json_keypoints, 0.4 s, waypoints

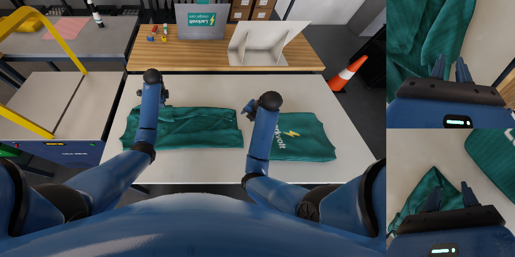R 538 -283 111, 37 0 -93, -60 -77 -24, 50. L 636 170 90, 20 1 -98, 98 0 20, 28. Base. Head 0 60. Camera 97 0 736, 50 0 -87, 0 -100 0
{"right": {"points": [493.6, -283.1, 222.7, 559.0, -256.8, 119.6, 517.5, -310.1, 103.1]}, "left": {"points": [611.7, 169.8, 207.3, 659.8, 170.6, 94.7, 612.4, 170.4, 84.9]}, "base": [0.0, 0.0, 0.000], "head": [0.002, 1.046]}

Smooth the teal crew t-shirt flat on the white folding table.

{"right": {"points": [493.8, -283.1, 222.3, 559.2, -256.8, 119.2, 517.7, -310.1, 102.7]}, "left": {"points": [673.9, 155.7, 183.8, 700.2, 155.5, 64.2, 651.8, 155.6, 63.4]}}
